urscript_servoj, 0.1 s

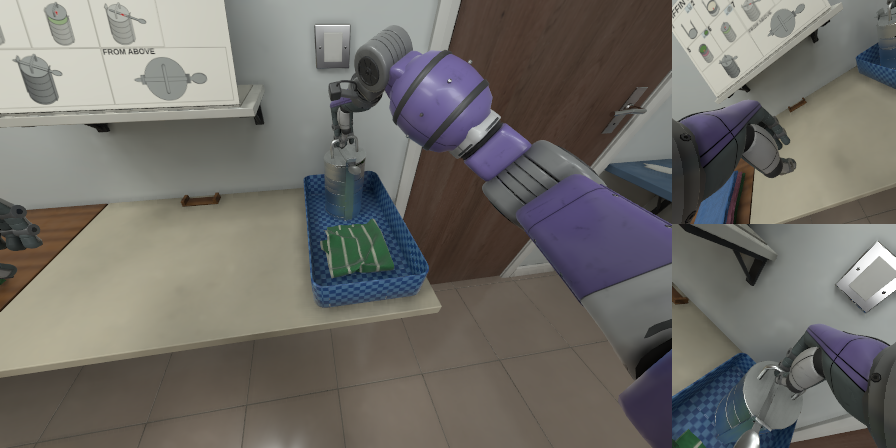R joints 109 37 -53 79 50 -76 26, 704 -218 1017, 15 -2 -99, 99 8 15, 0, tips 16 42 124, 21 50 125, 7 45 123, -13 45 121. L joints 77 67 -14 132 67 -93 40, 469 273 1041, 14 -1 -99, -99 9 -14, 24, tips 15 -27 125, 21 -66 125, 4 -66 125, -12 -67 121. Torso joints 354. Base. Head -19 42. Camera 187 -27 1240, 70 -24 -67, -32 -95 0
servoj([1.9009, 0.6429, -0.9175, 1.3703, 0.8699, -1.3342, 0.4601]) # right
rq_move(255) # right
set_thumb([0.016, 0.042, 0.124]) # right
set_index([0.021, 0.050, 0.125]) # right
set_middle([0.007, 0.045, 0.123]) # right
set_ring([-0.013, 0.045, 0.121]) # right
servoj([1.3413, 1.1767, -0.2391, 2.2973, 1.1704, -1.6221, 0.6956]) # left
rq_move(192) # left
set_thumb([0.015, -0.027, 0.125]) # left
set_index([0.021, -0.066, 0.125]) # left
set_middle([0.004, -0.066, 0.125]) # left
set_ring([-0.012, -0.067, 0.121]) # left
set_torso([0.354])
set_base([0.000, 0.000, 0.0000])
set_head([-0.3296, 0.7342])

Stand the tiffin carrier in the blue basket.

servoj([1.9053, 0.6308, -0.9282, 1.3596, 0.8591, -1.3397, 0.4582]) # right
set_thumb([0.016, 0.078, 0.103]) # right
set_index([0.018, 0.023, 0.110]) # right
set_middle([0.005, 0.038, 0.118]) # right
set_ring([-0.011, 0.041, 0.118]) # right
servoj([1.3396, 1.1781, -0.2375, 2.2971, 1.1714, -1.6207, 0.6949]) # left
